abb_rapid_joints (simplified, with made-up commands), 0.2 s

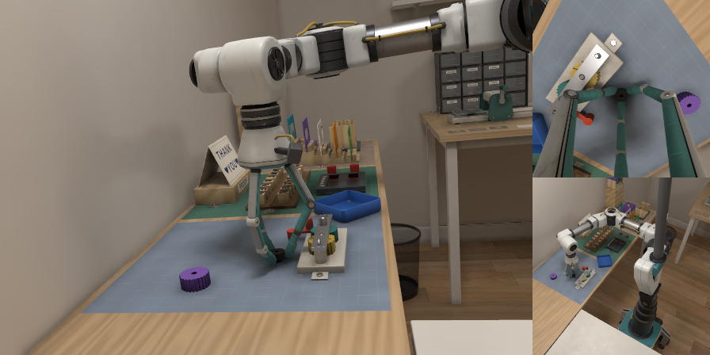R joints 95 9 -90 83 -93 89 -120, 513 122 16, 0 0 -100, 97 24 0, 21, tips 0 -17 199, 15 9 199, -14 8 199. Torso joints 249. Camera 339 811 311, 24 -94 -23, -97 -22 -12
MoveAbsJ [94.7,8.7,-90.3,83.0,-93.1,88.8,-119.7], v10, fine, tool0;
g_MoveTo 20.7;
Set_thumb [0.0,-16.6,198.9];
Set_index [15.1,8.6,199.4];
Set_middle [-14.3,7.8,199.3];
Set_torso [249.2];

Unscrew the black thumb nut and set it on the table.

MoveAbsJ [94.7,8.4,-90.4,82.5,-93.1,89.1,-119.9], v10, fine, tool0;
g_MoveTo 21.8;
Set_thumb [0.0,-17.4,198.9];
Set_index [15.8,8.5,199.4];
Set_middle [-13.9,8.5,199.2];
